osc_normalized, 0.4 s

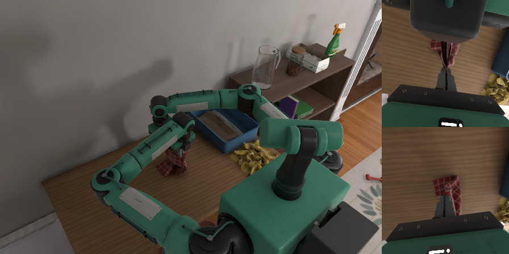R 677 -18 158, -3 -7 -100, 1 -100 7, 2. L 569 -34 163, 13 -7 -99, -1 -100 7, 2. Base. Camera -177 554 1158, 57 -49 -66, -62 -78 4

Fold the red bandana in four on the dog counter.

[-0.009, -0.130, 0.254, 0.033, -0.004, -0.001, 0.95, -0.012, -0.124, 0.253, 0.042, -0.014, 0.001, 1.00, 0.000, 0.000, 0.000]
